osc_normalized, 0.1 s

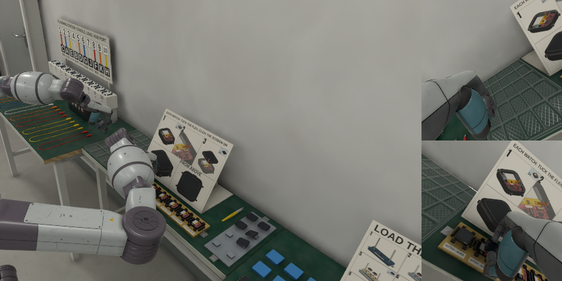R 733 78 39, 0 -3 -100, 98 19 -1, 14, tips 25 33 133, 26 81 135, 8 54 85. L 668 432 117, 0 0 -100, -98 -21 0, 0, tips 30 -54 100, 26 -60 154, 8 -54 93. Base. Camera 302 -979 868, 51 71 -49, 83 -55 8

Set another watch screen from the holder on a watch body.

[-0.001, 0.010, -0.006, 0.000, 0.000, 0.000, 0.82, 0.000, 0.000, 0.000, 0.000, 0.000, 0.000, 0.000, 0.000, 0.000, 0.000, 0.000, 0.000, 0.000, 0.000, 0.000, 1.00, 0.000, 0.000, 0.000, 0.000, 0.000, 0.000, 0.000, 0.000, 0.000, 0.000, 0.000, 0.000]
